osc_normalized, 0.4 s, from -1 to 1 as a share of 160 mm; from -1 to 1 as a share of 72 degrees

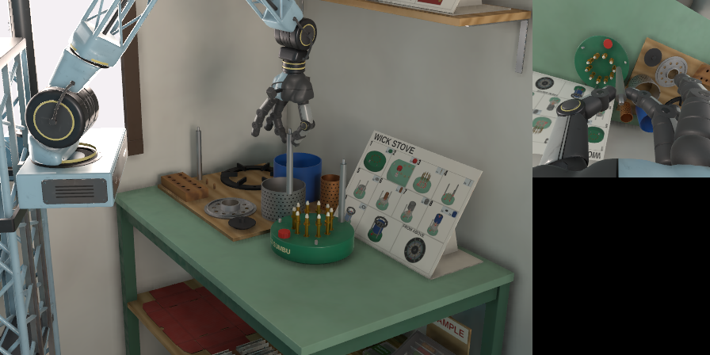R 602 238 1111, -3 3 -100, -70 71 5, 12, tips 0 -20 175, 30 95 176, 0 15 178, -30 101 174. Base. Camera 386 -1726 1717, 7 94 -34, 100 -8 1

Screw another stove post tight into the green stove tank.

[0.241, -0.492, -0.013, -0.001, 0.002, 0.241, 1.00, 0.000, 0.000, 0.000, 0.000, 0.000, 0.000, 0.000, 0.000, 0.000, 0.000, 0.000, 0.000, 0.000, 0.000, 0.000]
